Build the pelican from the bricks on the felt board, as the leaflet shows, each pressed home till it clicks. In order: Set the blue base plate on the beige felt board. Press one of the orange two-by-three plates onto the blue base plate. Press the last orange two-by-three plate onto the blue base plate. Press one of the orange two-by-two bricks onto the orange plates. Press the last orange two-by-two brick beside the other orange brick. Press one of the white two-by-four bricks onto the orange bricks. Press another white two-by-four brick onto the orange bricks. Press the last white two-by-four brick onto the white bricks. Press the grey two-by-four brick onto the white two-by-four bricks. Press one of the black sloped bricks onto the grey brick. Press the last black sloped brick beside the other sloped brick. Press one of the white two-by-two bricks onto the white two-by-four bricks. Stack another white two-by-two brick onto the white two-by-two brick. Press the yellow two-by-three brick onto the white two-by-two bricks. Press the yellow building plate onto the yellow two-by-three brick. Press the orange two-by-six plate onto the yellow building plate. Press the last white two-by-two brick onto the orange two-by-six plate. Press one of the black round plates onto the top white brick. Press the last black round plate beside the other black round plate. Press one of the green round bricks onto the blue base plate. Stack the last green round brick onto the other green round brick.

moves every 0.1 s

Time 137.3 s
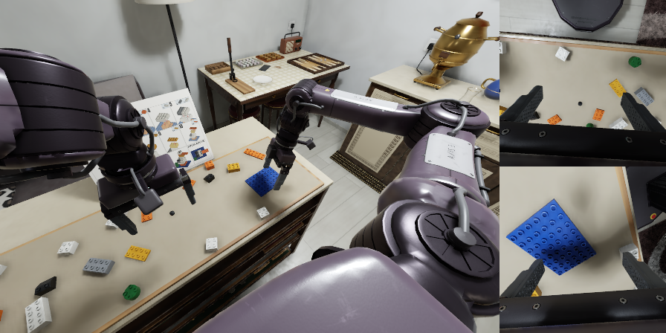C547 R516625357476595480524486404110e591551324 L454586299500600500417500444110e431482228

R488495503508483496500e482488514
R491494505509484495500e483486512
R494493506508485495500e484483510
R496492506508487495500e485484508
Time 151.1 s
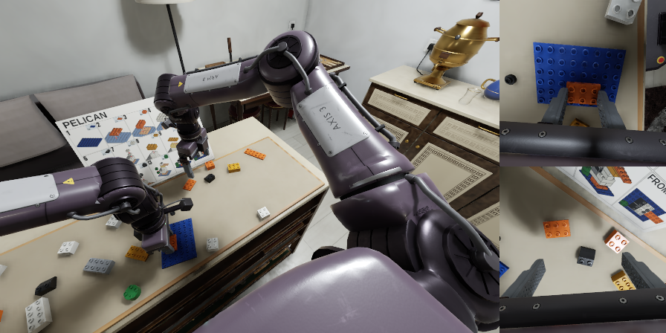C547 R453621368500600500530500595108e517527333 L441634302500600500532500405041e397529253

L501502498
L502504498
L501505499
L500504500
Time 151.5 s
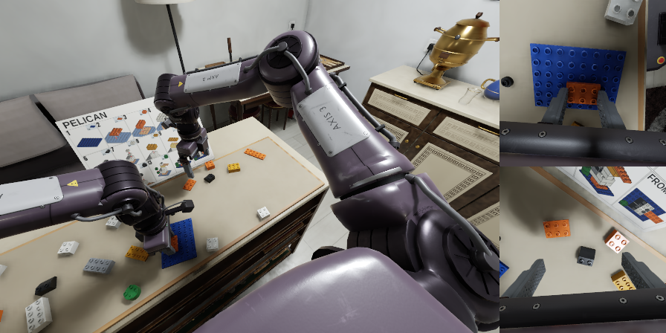C547 R453621368500600500530500595108e517527333 L441636302500600500532500405041e397530254

L498502500
L497501500
L499501500
L501501499
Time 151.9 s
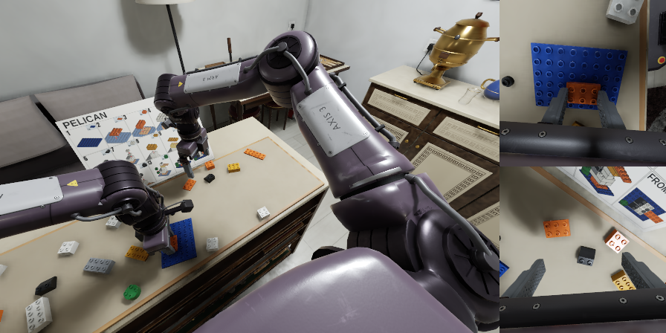C547 R453621368500600500530500595108e516527333 L441636303500600500532500405041e397531254

L501501498
L499501497
L499501498
L500502499
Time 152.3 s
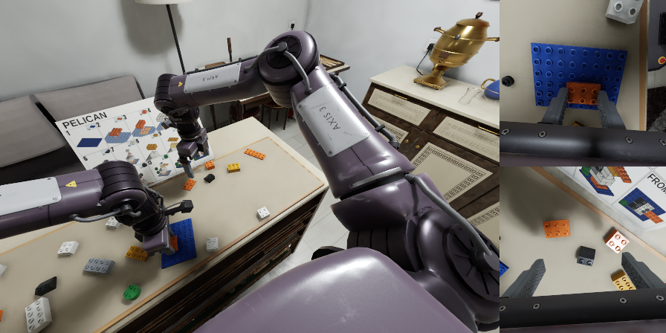C547 R453621368500600500530500595108e516527333 L441636302500600500532500405041e397531253

L500507499
L500512498
L500511497
hold
L500504498
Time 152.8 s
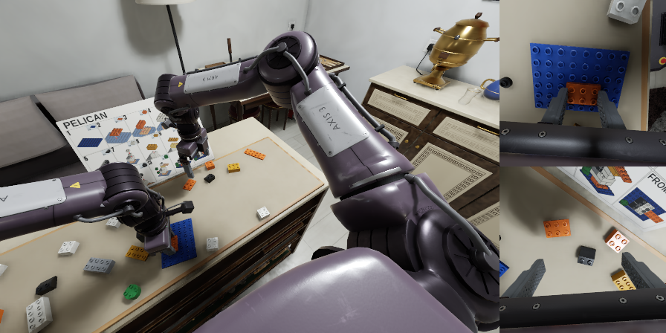C547 R452621368500600500530500595108e516527333 L441637303500600501532501405041e397532254

L500500498
L500499498
hold
hold
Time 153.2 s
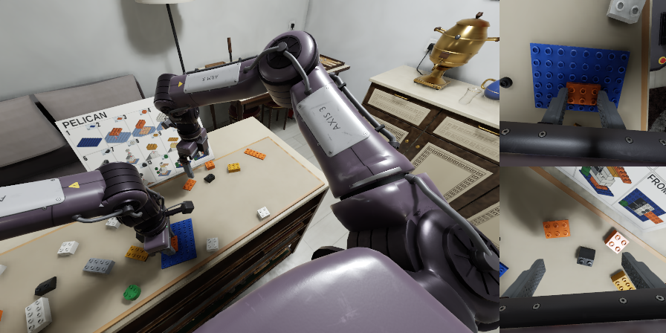C547 R453621368500600500530500595108e517527333 L441637302500600500532500405041e397531254

R501498498500500500460 L500499499500500501512
R501499498500500500460 L500499499
R501499499500500500460 L500499499500500500500
hold
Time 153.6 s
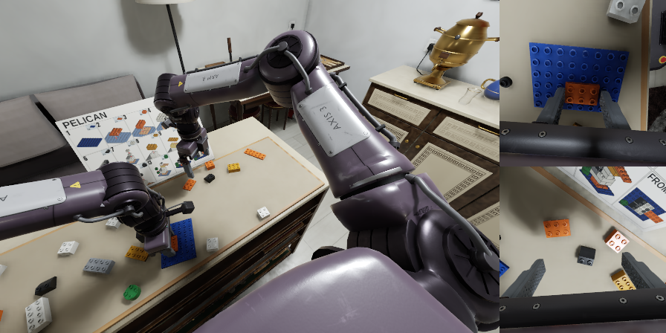C547 R453620368500600500530500595106e517527333 L441637302500600500532500405053e397531254

R501500499500500500460
R501500498500500500468
hold
hold
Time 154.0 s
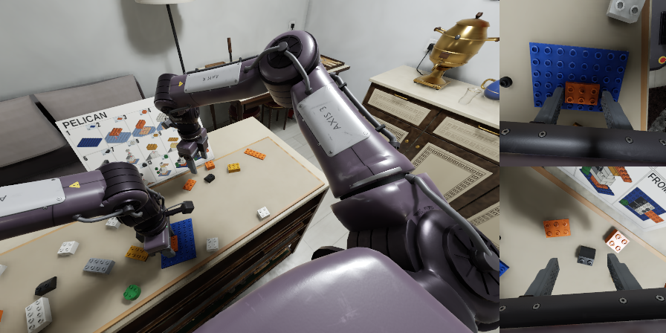C547 R453621368500600500530500595062e517527333 L441637302500600500532500405053e397531254

R500499499
hold
R497502496 L497495497500498500500
R491508492 L490487494500494500500
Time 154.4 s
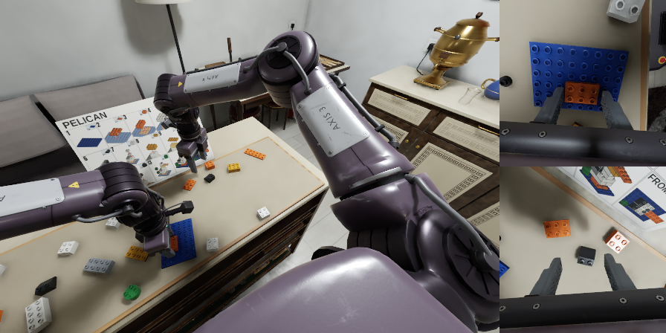C547 R452621367500600500531500595059e516527333 L440636302500600500533500406053e396531253

R484515488 L475484488500487500500
R478520483 L457490480500478500500e476495466
R477520482 L446496474500473500500
R481517485 L443497472500472500500
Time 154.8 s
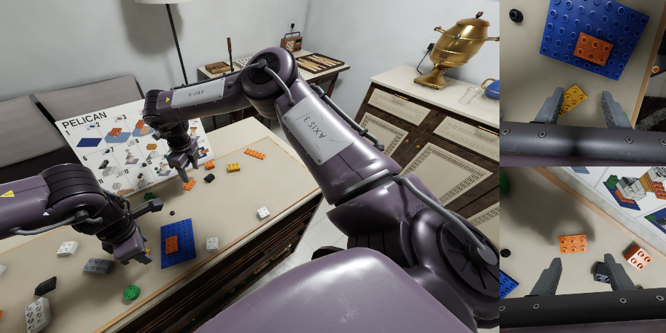C547 R444629362500600500530500595059e508533331 L424631295500600500559500419053e387528239

R488511491 L444496473500471500500
R496504496 L445496473500471500500
L445496473500471500500
L445496473500471501500e491505461
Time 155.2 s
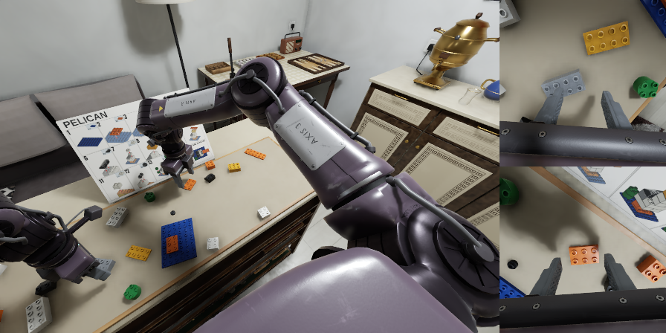C547 R440632360500600500531500595059e506535330 L399630283501600501588500453053e378531217

L445497474499471501500e495504468
L444497474499471500500e497505471
R502499500 L445497474500471500500
L445496474500471501500
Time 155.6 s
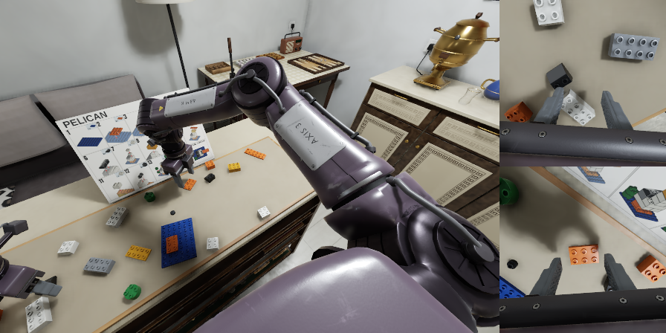C547 R440632360500600500530500595059e506535330 L374629272501600501600499496053e377534202

L445496473499471501500
L446496474500472501500
L455501478500476501500
L470510485500484500500
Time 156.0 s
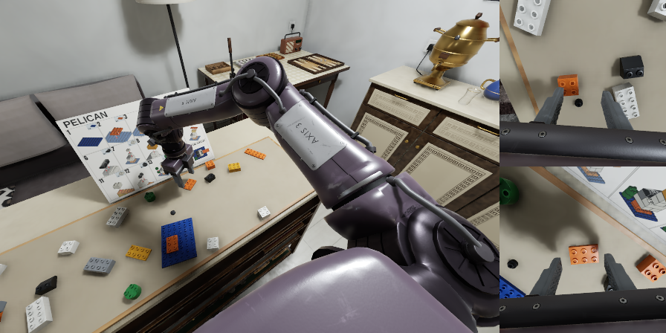C547 R441632360500600500530500595059e506535330 L350628261500600501593499537053e377537195

L484512492500492501500
L495506497499497501500
hold
hold
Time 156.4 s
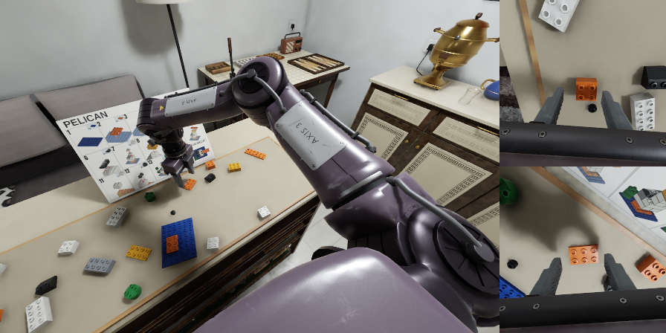C547 R441632360500600500530500595059e506535330 L346632259500600500590500544053e376539195

hold
hold
L501499500
R502499500 L502499501
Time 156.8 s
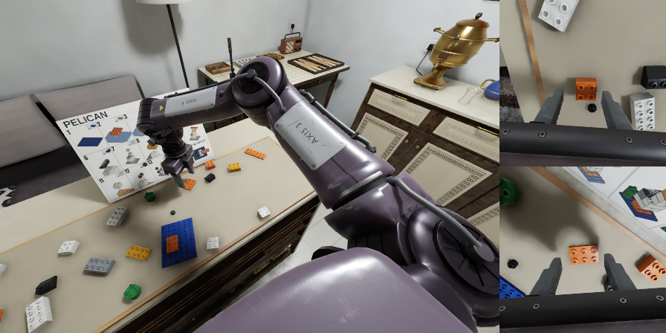C547 R441632360500600500530500595059e506535330 L346632259500600500590500544053e376539196

hold
hold
hold
hold
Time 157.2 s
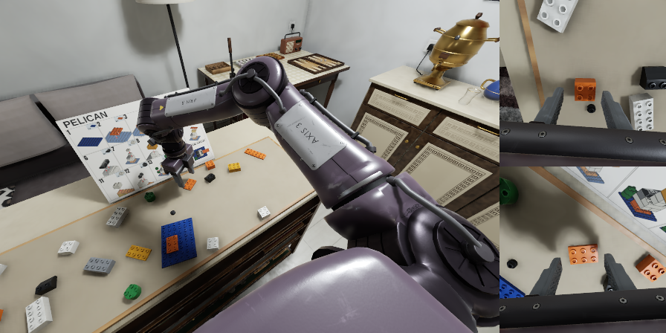C547 R441631360500600500530500595059e506535330 L346632260500600500590500543053e376539196

R504507499
R505514499
R504515500
R502512500
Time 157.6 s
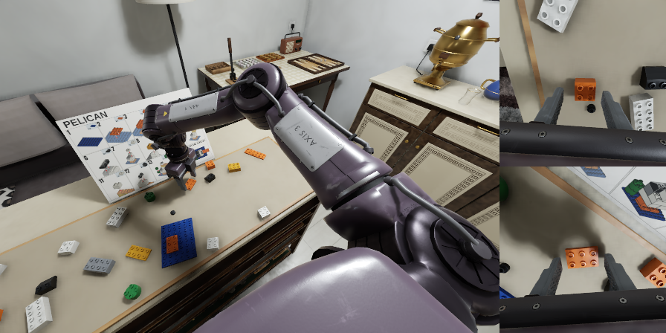C547 R441637360500600500531500595059e506538331 L346632259500600500590500543053e376539196

R501507499
hold
R502499499
hold
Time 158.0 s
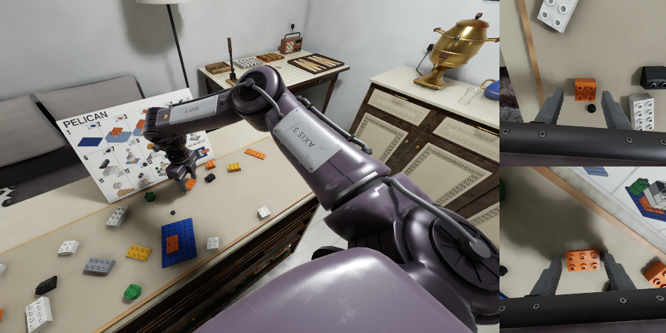C547 R441638360500600500530500595059e506539331 L346632259500600500590500543053e376539196

hold
hold
R502499499500500500460
R502499499500500500460
R502500499500500500460
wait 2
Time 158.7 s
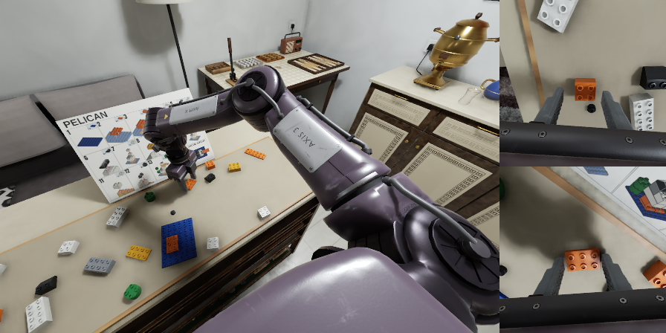C547 R442638360500600500530500595045e506539331 L346632259500600500590500543053e376539196

R502499500500500500460
R502499500500500500460
hold
R502492497
R502479494500498500500
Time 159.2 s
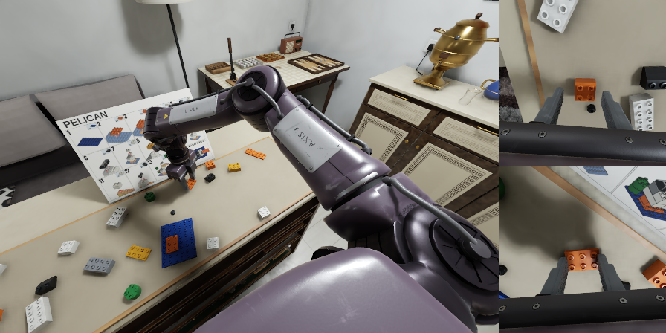C547 R442637360500600500530500595041e506538331 L346632259500600500590500543053e376539196

R504475481500494500500
R507482460500487500500
R510491447500482500500
R510496442499481500500
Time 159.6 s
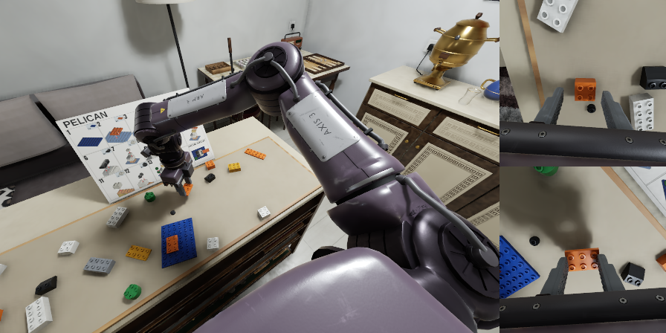C547 R444629345500600501513499599041e512530332 L346632259500600500590500543053e376539196

R510499441499481500500
R510500442500480500500
R510501443500480500500
R510501445499482500500
